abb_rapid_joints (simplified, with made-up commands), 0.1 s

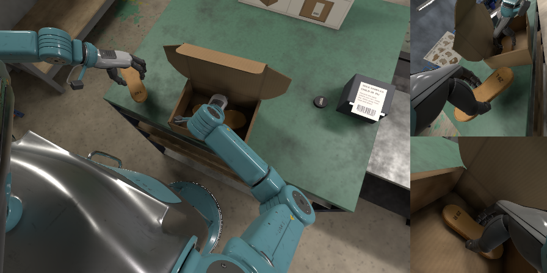R joints 39 22 -65 112 6 -88 63, 431 -48 20, 2 0 -100, 100 9 2, 46, tips 15 14 124, 22 73 125, 4 79 125. L joints 85 77 -99 131 59 -40 26, 396 234 121, 4 -3 -100, -77 64 -5, 45, tips 15 -18 124, 22 -75 125, 5 -80 125. Torso joints 360. Base. Camera 156 -206 707, 26 22 -94, 45 -89 -8
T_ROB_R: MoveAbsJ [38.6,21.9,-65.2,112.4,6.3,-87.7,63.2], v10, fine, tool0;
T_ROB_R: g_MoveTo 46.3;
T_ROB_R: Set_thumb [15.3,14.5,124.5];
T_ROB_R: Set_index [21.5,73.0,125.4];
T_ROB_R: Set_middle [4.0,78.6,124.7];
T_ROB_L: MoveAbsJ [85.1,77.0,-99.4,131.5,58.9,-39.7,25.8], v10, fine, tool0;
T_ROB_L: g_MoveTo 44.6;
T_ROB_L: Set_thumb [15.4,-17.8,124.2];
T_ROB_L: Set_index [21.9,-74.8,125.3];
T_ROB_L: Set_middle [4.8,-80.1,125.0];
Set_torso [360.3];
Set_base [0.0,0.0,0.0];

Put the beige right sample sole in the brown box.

T_ROB_R: g_MoveTo 48.3;
T_ROB_R: Set_thumb [15.2,14.4,124.4];
T_ROB_R: Set_index [21.5,75.0,125.4];
T_ROB_R: Set_middle [4.0,80.6,124.7];
T_ROB_L: g_MoveTo 29.6;
T_ROB_L: Set_thumb [17.4,-44.1,118.0];
T_ROB_L: Set_index [20.9,-56.5,121.1];
T_ROB_L: Set_middle [4.8,-72.3,123.2];
Set_base [-0.2,-0.1,0.0];
